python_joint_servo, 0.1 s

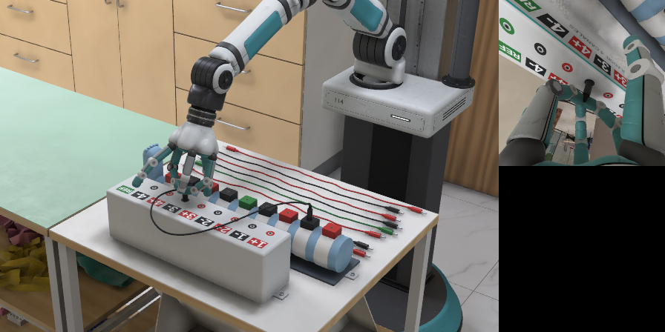R joints 4 44 70 2 41 -78, 824 -45 146, 43 0 -90, 27 96 12, 0, tips 0 -7 133, 93 -30 143, 4 5 135, -6 5 135, -93 -30 143. Torso joints 608. Base. Camera 1972 957 1006, -72 -52 -46, -59 81 1
arm.servo_j([0.069, 0.762, 1.227, 0.043, 0.712, -1.367])
arm.gripper.move(0.000)
arm.move_thumb(0.000, -0.007, 0.133)
arm.move_index(0.093, -0.030, 0.143)
arm.move_middle(0.004, 0.005, 0.135)
arm.move_ring(-0.006, 0.005, 0.135)
arm.move_little(-0.093, -0.030, 0.143)
torso.move(0.608)
base.move(0.000, 0.000, 0.000)

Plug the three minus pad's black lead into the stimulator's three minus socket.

arm.servo_j([0.070, 0.750, 1.227, 0.042, 0.726, -1.366])
arm.gripper.move(0.010)
arm.move_thumb(0.000, -0.017, 0.133)
arm.move_index(0.106, -0.034, 0.135)
arm.move_middle(0.010, 0.015, 0.134)
arm.move_ring(-0.010, 0.014, 0.133)
arm.move_little(-0.110, -0.035, 0.131)
